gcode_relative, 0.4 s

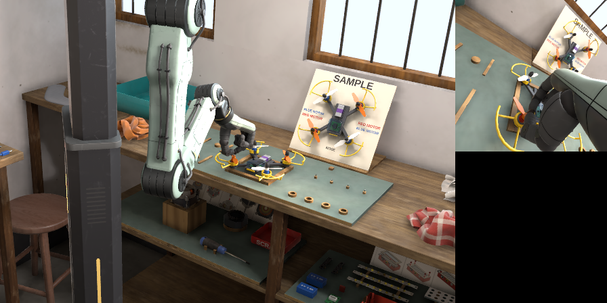R 348 301 69, 5 2 -100, 91 41 6, 1, tips 23 41 129, 25 67 131, 8 54 76, -14 51 68. Base. Camera -202 -1378 838, 27 88 -40, 96 -27 6

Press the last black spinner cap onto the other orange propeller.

G91 G1 X0.8 Y0.3 Z-2.8 A0.7 B-0.1 C0.0 S0.0
M100 (middle) 0.0 0.4 1.3
